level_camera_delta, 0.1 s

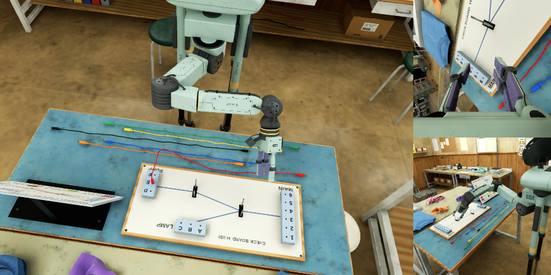R 267 927 503, 5 79 -61, -27 60 75, 50. Base. Camera 1860, 4 82 58, 100 -5 0

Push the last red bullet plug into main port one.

R554506521524513494500 B500500500
